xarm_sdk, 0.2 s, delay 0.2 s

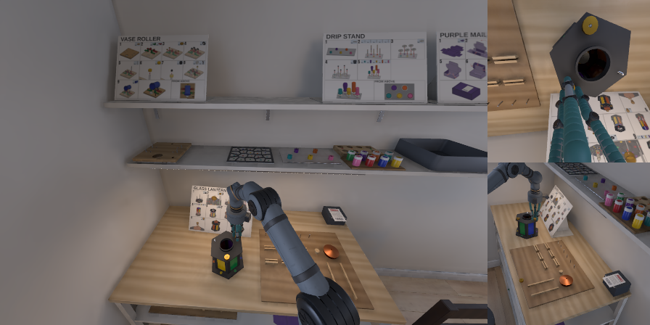R 624 240 157, 0 0 -100, -63 77 0, 24. Base. Camera 31 174 918, 88 5 -47, 5 -100 0
arm.set_servo_cartesian([623.7, 239.9, 156.7, 179.8, 0.1, -140.7])
arm.set_gripper_position(156)
base.move(0.0, 0.0, 0.0)

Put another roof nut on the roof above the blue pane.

arm.set_servo_cartesian([624.7, 239.0, 156.7, 179.8, 0.1, -146.7])
arm.set_gripper_position(91)
